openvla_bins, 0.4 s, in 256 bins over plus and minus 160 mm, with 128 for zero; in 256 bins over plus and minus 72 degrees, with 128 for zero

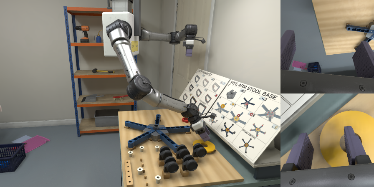R 373 239 980, 57 82 2, -36 27 -89, 52. L 362 -293 1298, -1 96 29, -20 28 -94, 94. Base. Camera 1406, 1 -96 -29

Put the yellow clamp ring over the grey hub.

128 144 133 128 128 128 140 128 128 128 128 128 128 255 128 128 128
